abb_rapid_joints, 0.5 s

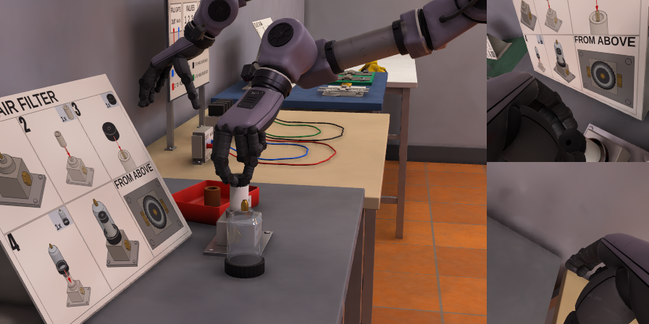R joints 39 -18 31 149 37 -153, 621 45 173, 0 0 -100, 100 0 0, 96, tips 15 -12 123, 26 105 124, 5 106 125, -16 106 122, -40 102 103. L joints -11 -1 83 -39 -62 82, 355 356 117, -1 0 -100, -40 -92 1, 25, tips 15 -27 124, 22 -66 125, 5 -68 125, -12 -42 57, -27 -39 52. Torso joints 772. Base. Camera -59 1464 410, 33 -91 -23, -94 -34 0
T_ROB_R: MoveAbsJ [39.0,-18.4,30.7,148.5,37.2,-153.3], vmax, fine, tool0;
T_ROB_R: g_MoveTo 96.0;
T_ROB_R: Set_thumb [15.0,-12.0,123.1];
T_ROB_R: Set_index [25.9,105.4,124.4];
T_ROB_R: Set_middle [5.0,106.3,125.3];
T_ROB_R: Set_ring [-16.1,106.2,121.7];
T_ROB_R: Set_little [-39.7,102.0,103.2];
T_ROB_L: MoveAbsJ [-10.8,-0.6,82.7,-39.1,-62.0,82.1], vmax, fine, tool0;
T_ROB_L: g_MoveTo 24.9;
T_ROB_L: Set_thumb [15.1,-27.1,124.1];
T_ROB_L: Set_index [22.2,-66.4,124.9];
T_ROB_L: Set_middle [5.0,-67.7,124.9];
T_ROB_L: Set_ring [-11.6,-41.5,56.8];
T_ROB_L: Set_little [-27.4,-38.5,52.4];
Set_torso [772.0];
Set_base [0.0,0.0,0.0];

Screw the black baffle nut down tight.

T_ROB_R: MoveAbsJ [39.0,-18.4,30.8,148.4,37.2,-153.3], vmax, fine, tool0;
T_ROB_L: MoveAbsJ [-19.6,12.8,94.2,7.0,-38.1,8.6], vmax, fine, tool0;
T_ROB_L: g_MoveTo 9.8;
T_ROB_L: Set_thumb [16.1,-41.5,120.1];
T_ROB_L: Set_index [22.2,-59.3,123.9];
T_ROB_L: Set_middle [5.0,-60.2,122.4];
T_ROB_L: Set_ring [-11.6,-42.5,55.9];
T_ROB_L: Set_little [-27.3,-39.2,51.3];
